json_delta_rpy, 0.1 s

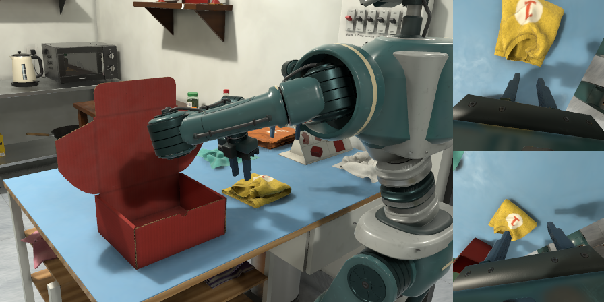R 450 -106 171, -11 18 -98, -50 -86 -11, 75. L 395 125 109, 4 -24 -97, -99 -15 -1, 35. Base. Camera -428 869 570, 72 -60 -33, -63 -78 3

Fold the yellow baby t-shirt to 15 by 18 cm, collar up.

{"right": {"position": {"x": -0.8, "y": 4.2, "z": -3.1}, "rotation": {"roll": 1.0, "pitch": 1.3, "yaw": -3.4}}}
